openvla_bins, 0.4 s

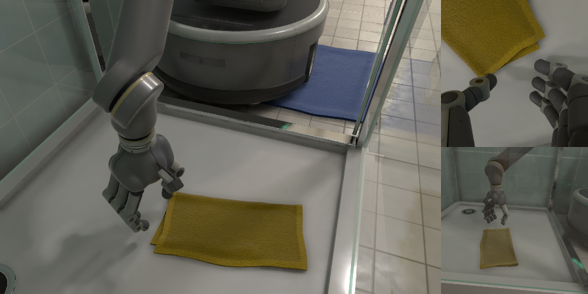R -143 112 711, -3 69 72, -73 48 -49, 57, tips 0 -41 176, 30 39 178, 0 39 178, -30 39 178. Camera 668, -1 -73 -68

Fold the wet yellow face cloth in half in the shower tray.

132 141 135 128 123 124 96 128 128 128 128 128 128 128 128 128 128 128 128
